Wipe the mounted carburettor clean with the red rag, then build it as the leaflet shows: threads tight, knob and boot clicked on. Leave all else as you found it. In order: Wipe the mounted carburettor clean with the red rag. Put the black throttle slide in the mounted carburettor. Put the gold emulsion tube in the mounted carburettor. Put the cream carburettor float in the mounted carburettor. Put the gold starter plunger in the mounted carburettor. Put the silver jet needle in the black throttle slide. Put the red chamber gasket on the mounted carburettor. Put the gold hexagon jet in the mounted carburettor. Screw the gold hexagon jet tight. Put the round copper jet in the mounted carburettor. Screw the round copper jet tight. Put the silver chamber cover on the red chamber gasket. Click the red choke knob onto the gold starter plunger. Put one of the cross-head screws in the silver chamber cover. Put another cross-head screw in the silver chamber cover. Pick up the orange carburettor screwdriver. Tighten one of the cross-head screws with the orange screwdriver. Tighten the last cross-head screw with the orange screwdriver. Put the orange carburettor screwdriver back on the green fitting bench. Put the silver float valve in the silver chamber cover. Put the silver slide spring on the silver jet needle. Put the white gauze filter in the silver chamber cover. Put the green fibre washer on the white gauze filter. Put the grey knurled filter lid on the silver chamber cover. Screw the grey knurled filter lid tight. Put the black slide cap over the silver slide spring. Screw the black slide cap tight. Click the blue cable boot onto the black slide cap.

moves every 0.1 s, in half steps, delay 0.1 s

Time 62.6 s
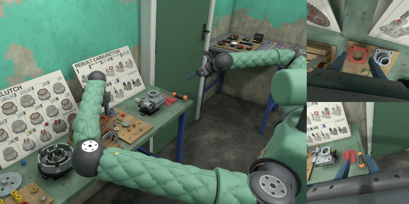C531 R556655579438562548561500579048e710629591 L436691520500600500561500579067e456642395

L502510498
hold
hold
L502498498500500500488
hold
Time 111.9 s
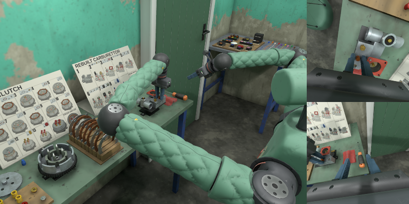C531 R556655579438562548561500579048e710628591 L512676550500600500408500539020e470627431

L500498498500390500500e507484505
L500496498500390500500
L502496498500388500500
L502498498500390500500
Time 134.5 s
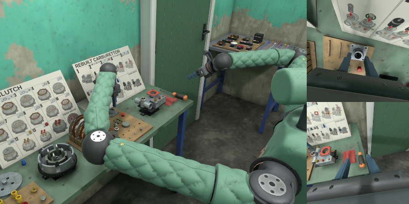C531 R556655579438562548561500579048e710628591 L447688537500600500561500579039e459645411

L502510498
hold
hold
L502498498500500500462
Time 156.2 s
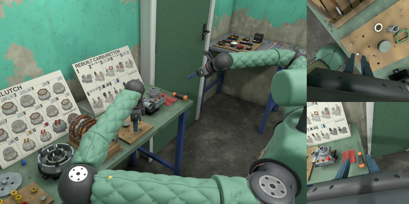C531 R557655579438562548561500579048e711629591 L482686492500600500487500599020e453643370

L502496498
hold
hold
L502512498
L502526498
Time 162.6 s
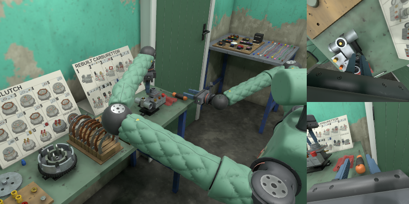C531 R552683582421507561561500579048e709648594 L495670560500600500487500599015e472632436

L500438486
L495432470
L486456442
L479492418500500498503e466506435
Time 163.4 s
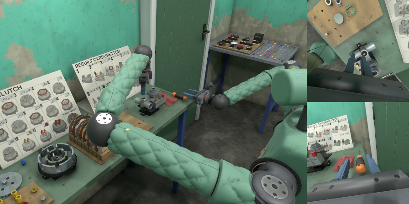C531 R552682582421507561561500579048e709648594 L489664534500600500487500599018e462630412

L477536407
L477534407
L477532407
L478532408e483522418
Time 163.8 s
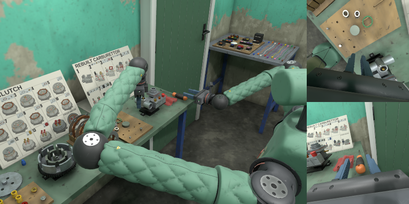C531 R552682582421507561561500579048e709648594 L484672514499600500487500599018e456637392

L480532408
L480532408
L478534408
L479532414
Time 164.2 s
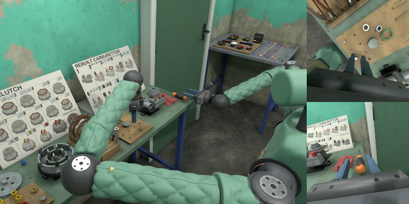C531 R553682582421507561561500579048e709649594 L479680494500600500487500599018e454641372

L484532434
L491528459
L497518480
hold
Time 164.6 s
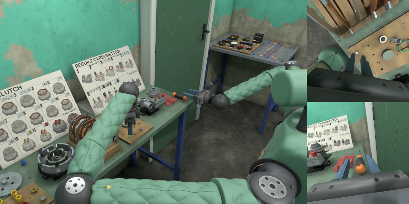C531 R553682582421507561561500579048e710649594 L477686485500600500487500599018e454645361

hold
hold
L499510496
L499524496
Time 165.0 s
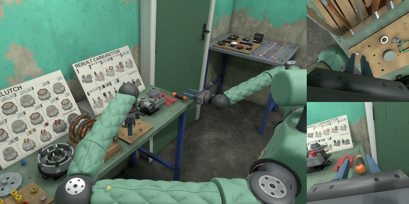C531 R552682582421507561561500579048e709649594 L477687484500600500487500599018e454646361

L499530496
L502524498e499508504
L502512498
hold
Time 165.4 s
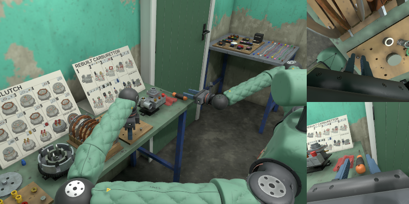C531 R552682582421507561561500579048e709648594 L477693484500600500487500599018e453647361

hold
L500496498500500500482
hold
hold
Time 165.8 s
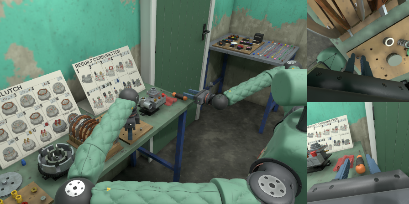C531 R552682582421507561561500579048e709648594 L477693484500600500487500599009e453647361

hold
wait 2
R485510507 L502486498
R471524517 L502470500
R471530519 L507456515
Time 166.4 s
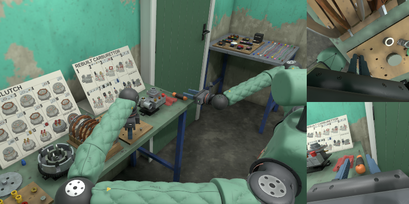C531 R550684583421507561561500579048e706648595 L477691484500600500487500599008e453646361

R478532514 L516450536
R486530511 L531454562
R491526506e477520508 L541462580
R496514503e487522504 L542468590
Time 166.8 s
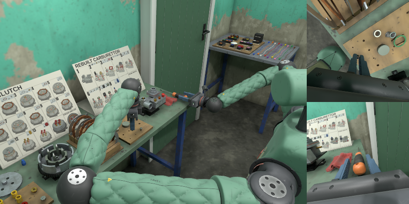C531 R546692587421507561561500579048e701651597 L481682495500600500487500599008e454641376

R500504500502500500460e491508504 L542468590502500500500
R499496496502500502460 L542468590
R499494496500500500460 L542466588
R501496496500500500465 L544468590e527478607
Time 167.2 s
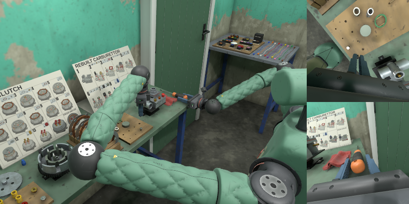C531 R545693587421506561562500579033e700652597 L490675515500600500487500599008e457637398

L542468588
L542468588
L542468588
L542466590
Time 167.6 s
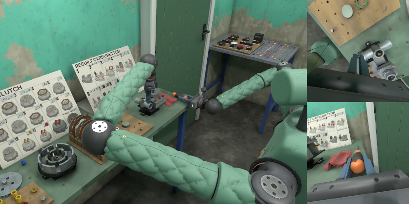C531 R545693587421506561562500579033e701652597 L499669535500600500487500599008e464632418

L542466590
L542470588
L539476582
L526502556
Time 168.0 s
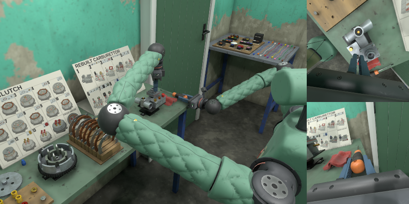C531 R545693587421506561561500579033e700652597 L508663556500600500487500599008e474628438

L513524526
L503522506
hold
hold
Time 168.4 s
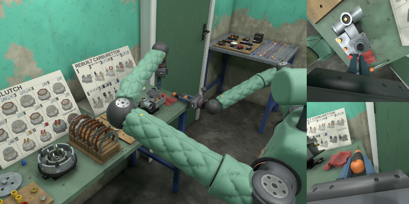C531 R545693587421506562562500579033e700652597 L511666562500600500487500599008e476630441

hold
hold
hold
L500500498
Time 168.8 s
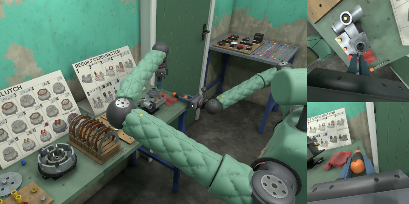C531 R545693587421506561562500579033e701652597 L511666562500600500487500599008e476630441

L500504498
L502508498
L502508498
L502508498
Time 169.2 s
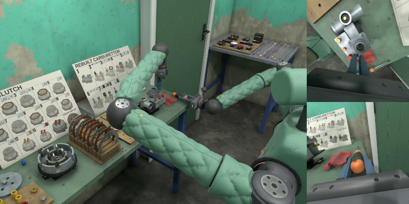C531 R545693587421506561562500579033e700652597 L511668562500600500487500599008e475631442

L499508496
L499508496
L499506496
L502504498
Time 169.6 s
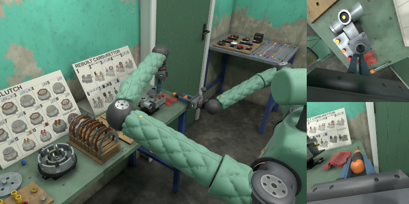C531 R545693587421506562562500579033e700652597 L511670562500600500487500599008e475632441

hold
hold
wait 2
L500496498500500500510
L500496498500500500507
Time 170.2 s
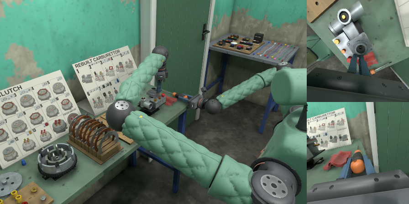C531 R545693587421506561562500579033e700652597 L511671562500600500487500599008e475632442

hold
hold
hold
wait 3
L501480496
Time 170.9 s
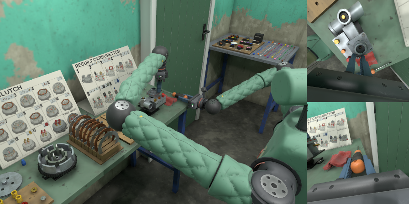C531 R545693587421506561562500579033e700652597 L511671562500600500487500599015e475632442

R500492498 L501460494
R498466498 L495440485
R495436497500500498500 L489436472500502500500
R491418497495500493500 L477448449500518500500e486480468
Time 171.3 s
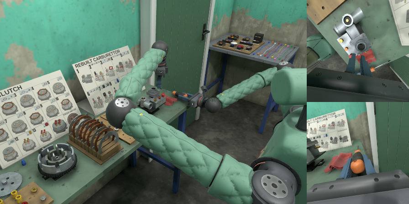C531 R545687587421507561561500579033e701650597 L510661559500600500488500599015e475627439

R487414498487500484500 L467468431500536500506
R485418497479500475500e493444497 L464482421500540500500
R486426498476500468500e483434497 L464486423500534500500
R484424499474500466500e473430499 L464488423500532500500e471506438
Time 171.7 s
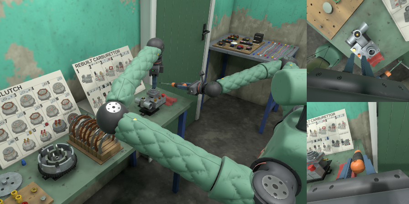C531 R542670587425529559561499579033e701639596 L502656544500600500514500599021e468626425

R479416496472500466500e461422499 L464488421500534500500e477480429
R472408489471500464500 L461484418500536500500e477484425
R464408482471502462500 L460482412500538500500e475504427
R453410476471502462500 L458486412500538498500e475516427
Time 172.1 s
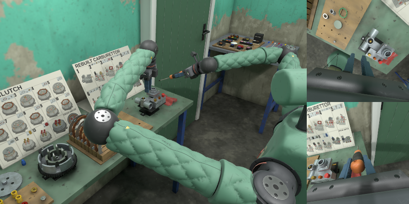C531 R536652586437560550562500579033e691619594 L494653526499600501540499592021e462623406

R446414471471500464500 L458486414498536498500
R442418470469500465500 L467492427498530500500
R441422466469500463500 L481502453500520500500
R436426459469500463500 L491506473500512500500
